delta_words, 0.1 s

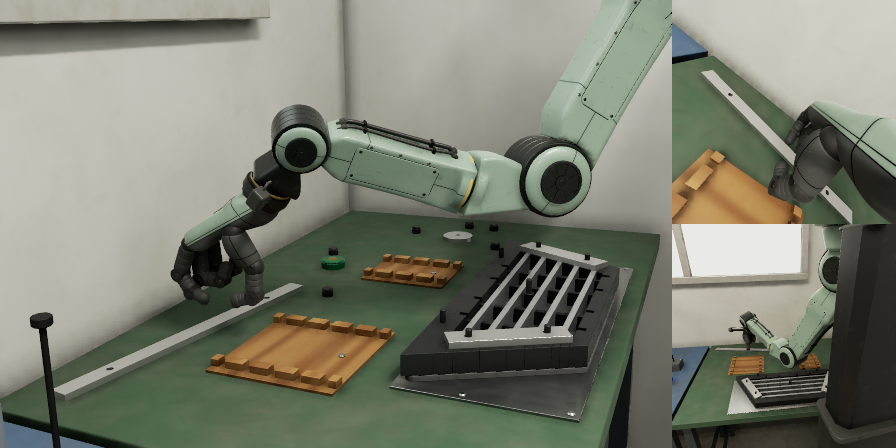R -170 370 1004, 1 100 -1, -92 1 39, 19, tips 22 30 129, 23 83 131, 8 52 89, -13 48 80. Base. Camera 417, -1 25 97, 100 4 0

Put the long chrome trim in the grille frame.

R left 29 down 16 away 10 tipaway 1 cw 9 open 1t500500500i500500500m500500500r500500500 B500500500
